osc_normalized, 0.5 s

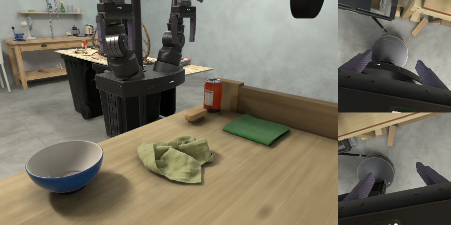R 350 -393 238, 0 0 -100, -3 -100 0, 105. L 320 -11 240, 0 0 -100, 0 -100 0, 110. Camera 1108 -916 339, -65 67 -36, 72 70 0

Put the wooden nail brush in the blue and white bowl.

[0.328, 0.151, -0.139, -0.051, -0.056, -0.478, -0.36, 0.000, -0.001, 0.004, 0.000, 0.000, 0.000, -1.00]
